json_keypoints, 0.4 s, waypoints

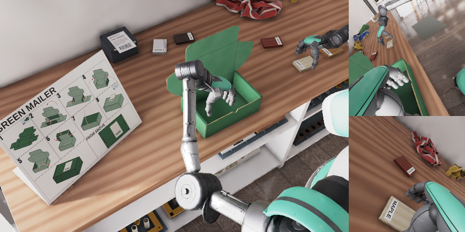R 484 -554 883, 0 0 -100, 95 -32 0, 80, tips 15 0 124, 21 94 125, 4 94 125, -13 95 122, -27 93 108. L 488 -34 1001, -11 3 -99, 13 99 2, 70, tips 15 -4 124, 21 -89 125, 4 -90 125, -12 -90 122, -28 -91 108. Base. Camera 18 594 1924, 46 -42 -78, -68 -73 -1
{"right": {"points": [484.0, -554.3, 1002.5, 437.2, -537.8, 882.5, 531.5, -569.7, 882.6], "thumb": [15.2, -0.5, 124.2], "index": [21.1, 94.1, 125.1], "middle": [3.9, 94.1, 125.2], "ring": [-13.0, 94.6, 121.7], "little": [-26.8, 92.7, 107.8]}, "left": {"points": [501.7, -37.6, 1120.3, 494.0, 11.0, 1001.9, 482.3, -78.4, 1000.3], "thumb": [14.8, -4.3, 124.0], "index": [20.9, -89.2, 125.3], "middle": [4.5, -89.9, 124.8], "ring": [-12.1, -89.8, 121.9], "little": [-27.5, -91.1, 108.5]}, "base": [0.0, 0.0, 0.000]}

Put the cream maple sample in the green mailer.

{"right": {"points": [483.3, -553.6, 979.7, 437.7, -538.1, 859.2, 531.4, -569.7, 860.2], "thumb": [15.3, -0.4, 124.2], "index": [21.1, 93.8, 125.0], "middle": [4.0, 93.3, 125.2], "ring": [-12.9, 94.1, 121.7], "little": [-28.3, 95.5, 106.7]}, "left": {"points": [500.5, -37.5, 1120.5, 493.6, 11.2, 1002.0, 481.9, -78.8, 1000.4], "thumb": [14.9, -5.0, 124.0], "index": [20.9, -88.7, 125.3], "middle": [4.5, -90.5, 124.9], "ring": [-12.1, -90.0, 121.9], "little": [-27.7, -90.7, 108.5]}, "base": [-0.2, 0.1, 0.000]}
